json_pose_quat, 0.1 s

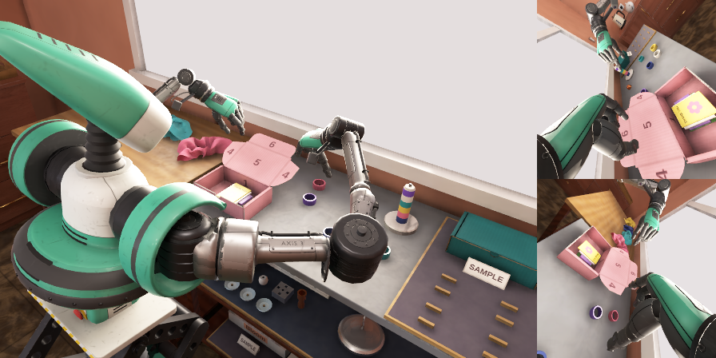R 583 -149 999, 34 9 -94, 12 98 14, 71, tips 15 -12 123, 15 105 124, 6 44 75, -10 40 66, -21 39 60. L 583 150 1005, 35 -10 -93, -13 98 -15, 26, tips 15 -18 124, 15 -75 125, 6 -44 74, -9 -40 66, -21 -40 59. Base. Camera -243 -639 1590, 65 51 -56, 62 -78 0
{"right": {"position": [0.583, -0.149, 0.999], "rotation": [0.168, 0.073, 0.981, 0.061], "gripper": 0.071, "thumb": [0.015, -0.012, 0.123], "index": [0.015, 0.105, 0.124], "middle": [0.006, 0.044, 0.075], "ring": [-0.010, 0.040, 0.066], "little": [-0.021, 0.039, 0.060]}, "left": {"position": [0.583, 0.150, 1.005], "rotation": [0.172, -0.078, 0.980, -0.063], "gripper": 0.026, "thumb": [0.015, -0.018, 0.124], "index": [0.015, -0.075, 0.125], "middle": [0.006, -0.044, 0.074], "ring": [-0.009, -0.040, 0.066], "little": [-0.021, -0.040, 0.059]}, "base": [0.000, 0.000, 0.000]}

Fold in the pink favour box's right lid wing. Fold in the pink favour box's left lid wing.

{"right": {"position": [0.582, -0.149, 0.999], "thumb": [0.015, -0.011, 0.123], "index": [0.015, 0.106, 0.124], "little": [-0.021, 0.039, 0.061]}, "left": {"position": [0.582, 0.150, 1.005], "thumb": [0.014, -0.018, 0.124]}, "base": [-0.007, 0.043, 0.003]}
